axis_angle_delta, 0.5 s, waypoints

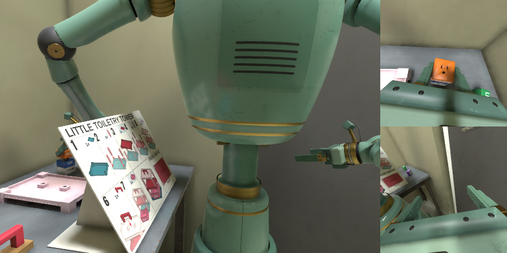R 146 -257 140, 71 65 -28, 68 -73 3, 110. L 226 643 88, 26 72 -64, 94 -35 0, 48. Base. Camera -631 124 346, 99 3 -16, 4 -100 4

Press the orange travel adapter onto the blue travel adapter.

right position: 0.0 0.0 0.0
left position: 0.0 0.0 -1.4; rotation: -0.97 0.01 -0.25 0.2; gripper: 3.8
base: 0.0 0.0 0.0
